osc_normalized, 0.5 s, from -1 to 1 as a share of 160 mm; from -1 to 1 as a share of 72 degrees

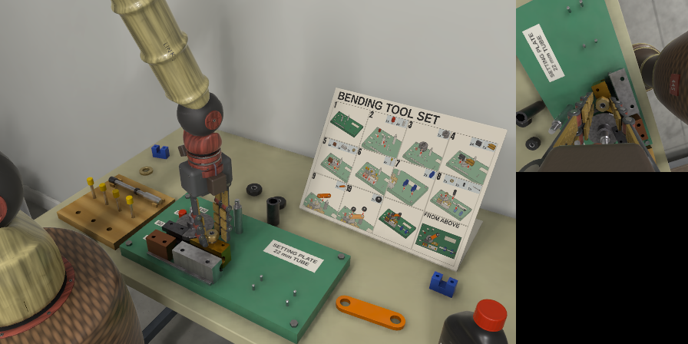R 407 6 94, -1 0 -100, -100 5 1, 36. Base. Camera -3 -655 754, 53 65 -55, 76 -65 -3

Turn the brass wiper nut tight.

[0.002, 0.001, 0.073, 0.000, 0.000, 0.000, 0.45, 0.000, 0.000, 0.000]
